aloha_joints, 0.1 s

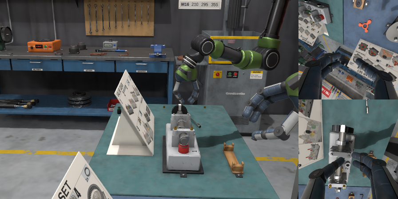R joints -26 4 105 -7 -73 -167, 494 -27 206, -7 -1 -100, -97 -23 7, 18, tips 0 -18 146, 12 17 146, -12 17 147. L joints 62 12 116 15 -95 -125, 409 574 357, 62 -33 -72, -1 91 -42, 36, tips 0 27 145, 12 -26 146, -12 -26 146. Torso joints 768. Base. Camera 602 1116 585, 4 -95 -32, -100 -5 1
[1.087, 0.202, 2.021, 0.265, -1.661, -2.184, 0.28, 0.000, 0.027, 0.145, 0.012, -0.026, 0.146, -0.012, -0.026, 0.146, -0.459, 0.071, 1.831, -0.130, -1.281, -2.918, 0.14, 0.000, -0.018, 0.146, 0.012, 0.017, 0.146, -0.012, 0.017, 0.147, 0.768, 0.000, 0.000, 0.000]

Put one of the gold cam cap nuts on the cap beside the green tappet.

[1.087, 0.202, 2.022, 0.265, -1.661, -2.183, 0.28, 0.000, 0.026, 0.145, 0.012, -0.026, 0.147, -0.012, -0.026, 0.146, -0.323, 0.040, 1.883, -0.152, -1.304, -2.899, 0.14, 0.000, -0.018, 0.145, 0.012, 0.017, 0.146, -0.012, 0.017, 0.147, 0.768, 0.000, 0.000, 0.000]
